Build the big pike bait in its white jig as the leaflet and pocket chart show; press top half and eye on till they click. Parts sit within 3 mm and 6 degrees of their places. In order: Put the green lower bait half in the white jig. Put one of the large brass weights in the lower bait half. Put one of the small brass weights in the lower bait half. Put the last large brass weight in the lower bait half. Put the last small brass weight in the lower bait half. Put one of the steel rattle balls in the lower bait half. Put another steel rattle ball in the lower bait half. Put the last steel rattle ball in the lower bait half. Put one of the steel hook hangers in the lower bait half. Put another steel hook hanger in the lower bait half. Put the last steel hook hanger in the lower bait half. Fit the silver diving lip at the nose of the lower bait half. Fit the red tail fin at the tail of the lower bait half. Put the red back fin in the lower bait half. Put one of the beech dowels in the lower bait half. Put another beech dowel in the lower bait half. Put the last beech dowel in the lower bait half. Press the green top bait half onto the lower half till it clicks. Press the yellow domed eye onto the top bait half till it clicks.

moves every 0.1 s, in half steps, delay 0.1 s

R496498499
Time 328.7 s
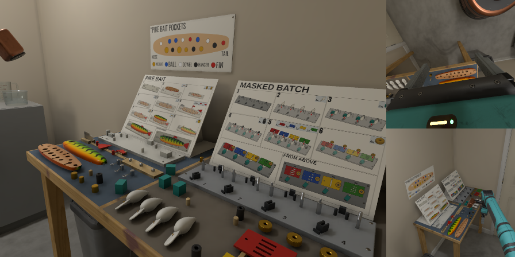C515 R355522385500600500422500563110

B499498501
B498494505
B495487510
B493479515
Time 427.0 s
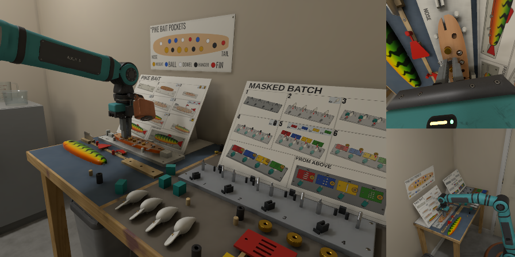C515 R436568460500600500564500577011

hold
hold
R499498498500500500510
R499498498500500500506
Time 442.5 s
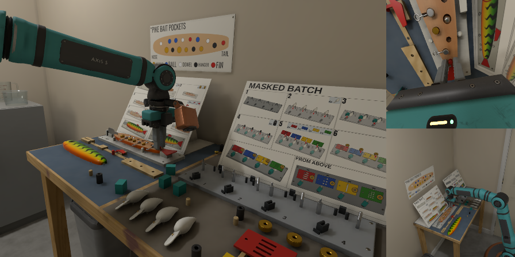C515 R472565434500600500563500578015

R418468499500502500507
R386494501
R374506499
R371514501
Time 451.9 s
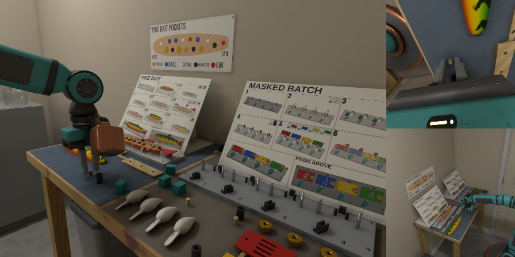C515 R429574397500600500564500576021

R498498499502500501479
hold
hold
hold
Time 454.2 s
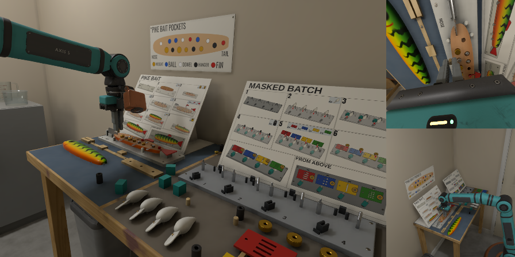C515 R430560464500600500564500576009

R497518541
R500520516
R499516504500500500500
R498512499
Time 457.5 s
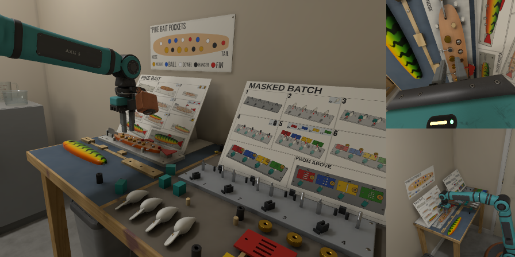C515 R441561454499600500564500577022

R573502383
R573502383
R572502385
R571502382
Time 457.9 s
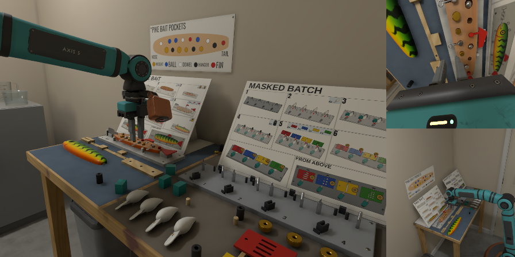C515 R454562434499600501564500577022

R573502383
R573504383
R573504383
R573504383
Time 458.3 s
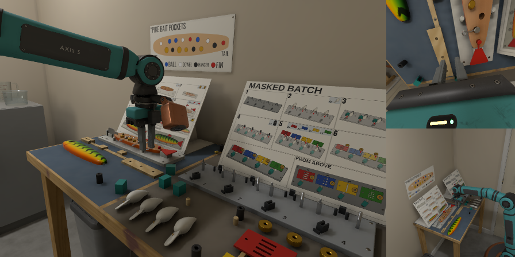C515 R467563414499600501564500577022

R573502383
R573502383
R572502385
R573502383
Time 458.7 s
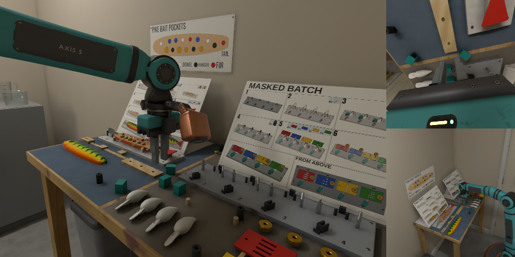C515 R481564391499600501564500577022

R575504383
R572506387
R564512401
R548518420
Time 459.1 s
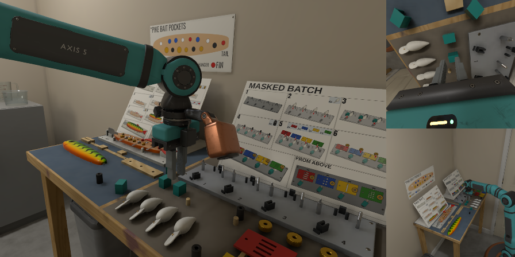C515 R492565373499600501564500577022

R531520446
R517520469
R508514486
R504508493
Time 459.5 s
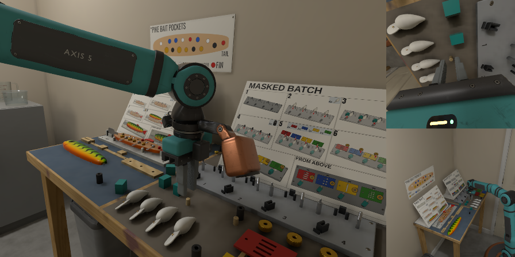C515 R498569365500600500564500577022

hold
hold
R499498498
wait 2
R498506499
R500516500500502500500
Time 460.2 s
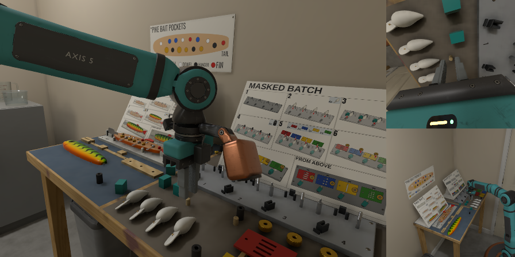C515 R499570364500600500564500577022

R500522500
R501518498
R499510498
R499504498
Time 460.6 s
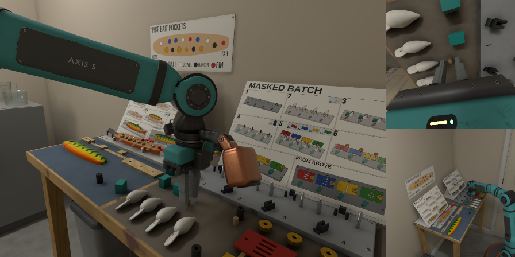C515 R499573364500600500564500577022

hold
hold
R498498499502500501478
hold
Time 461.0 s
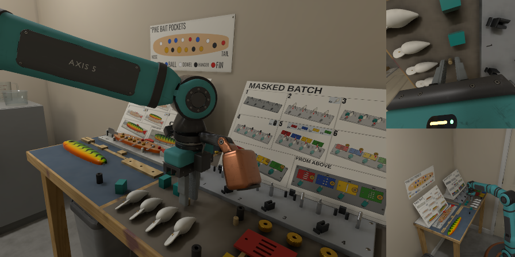C515 R499574364500600500564500577022

hold
hold
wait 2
R496470499
R494444509
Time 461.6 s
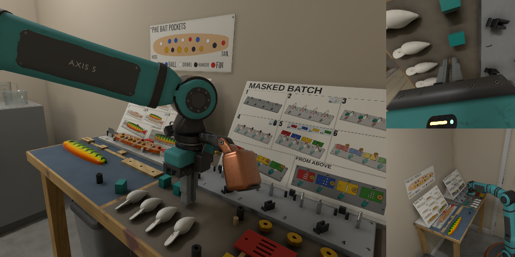C515 R499574364499600501564500577009

R479432540
R465446576
R451468605
R446480616500500500500
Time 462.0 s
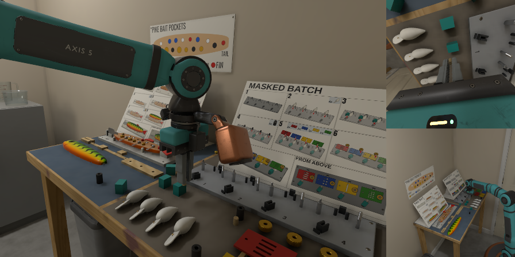C515 R495565373500600500564500576009

R445488620
R445490620
R445490620
R443490619
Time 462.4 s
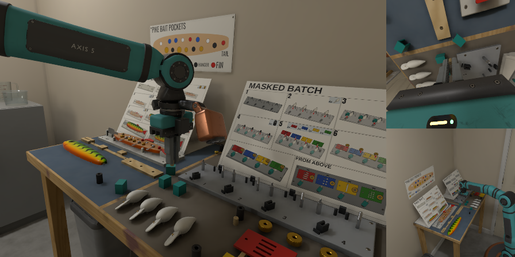C515 R486563394500600500564500576009

R443490621
R443490621
R445490622
R445490620
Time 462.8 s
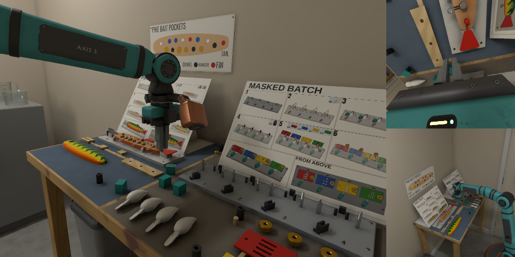C515 R476561416500600500564500576009

R446490618
R447492612
R457504590
R468514564
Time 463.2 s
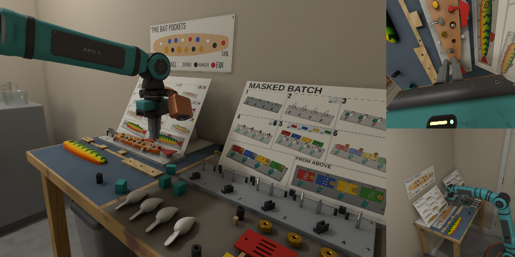C515 R467560437500600500564500577009

R482520535
R491520516
R497516503
R498512499
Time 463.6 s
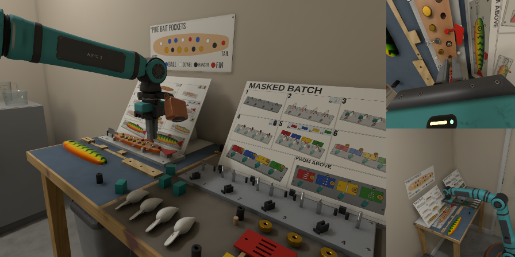C515 R464564443500600500564500576009

R499506498
R499502498
R499500498
hold
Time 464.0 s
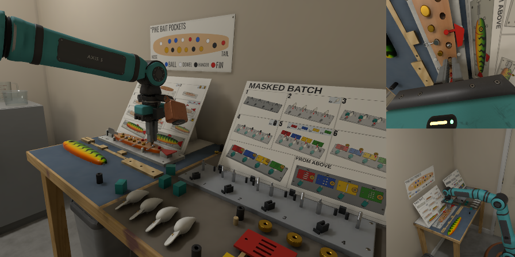C515 R464566443500600500564500576009

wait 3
R497498497
R497502497
R497506497
R498510499
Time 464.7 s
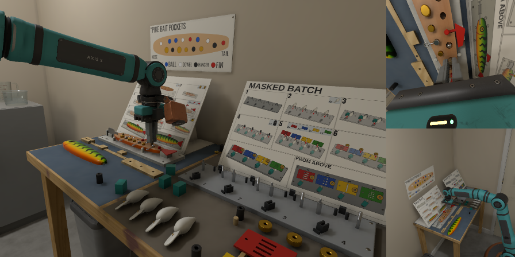C515 R464566443500600500564500576009

R498510499
R498510499
R499506498
hold
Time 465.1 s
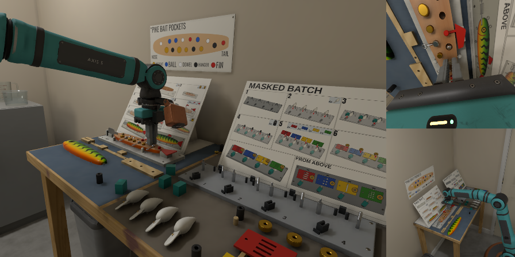C515 R464569443500600500564500576009

hold
hold
R497496497500498500510
R499496498500498500506
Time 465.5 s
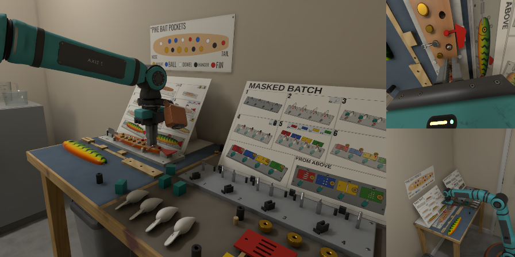C515 R464569443500600500564500576013

hold
R499498498
hold
hold
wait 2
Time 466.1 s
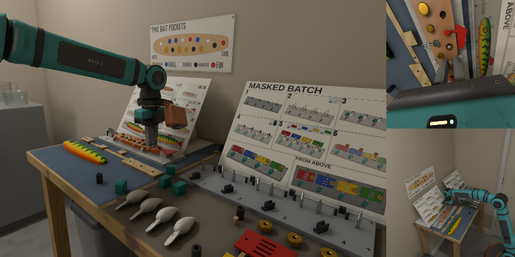C515 R464569443500600500564500577015

hold
R499468496
R505444491501502498500
R520440464501512498500
R538462434500524500506
R556486405500534500500
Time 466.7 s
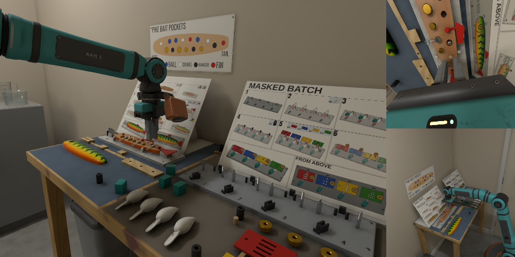C515 R466561440500600500567500575016

R566496391500540500500
R570500384500542500500
R571502382500542500500
R571502382500540500500
